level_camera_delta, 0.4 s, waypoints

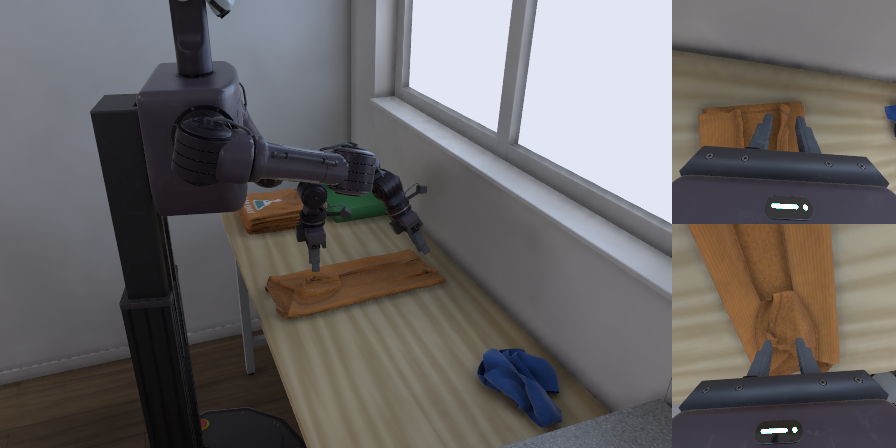R -68 803 1348, 0 100 0, 21 0 -98, 34. L 238 812 1440, 51 84 -18, 21 -32 -92, 33. Base. Camera 892, -1 45 89, 100 1 0

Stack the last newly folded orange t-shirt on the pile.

R542480455500522500506 L492480492522521508507 B500500500
